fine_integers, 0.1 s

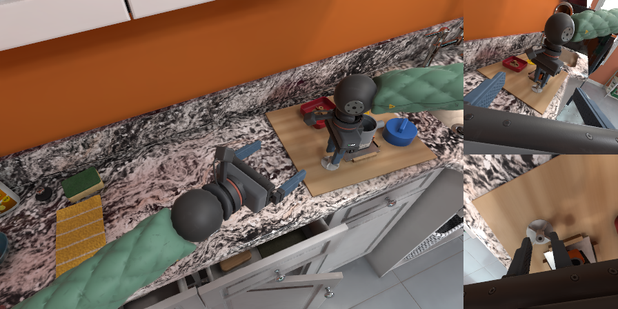R 492 -540 962, 2 -1 -100, 76 -65 2, 30. L 532 -325 1111, -7 -98 -18, -100 6 5, 110. Camera 331 -14 1584, 46 -43 -77, -73 -68 -6
49158,-53960,96249,28360,13154,161,3028,53206,-32476,111126,13166,-13362,10328,10973

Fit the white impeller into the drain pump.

49124,-53918,94771,28529,13232,9,2028,53141,-32396,111193,13152,-13360,10342,10973
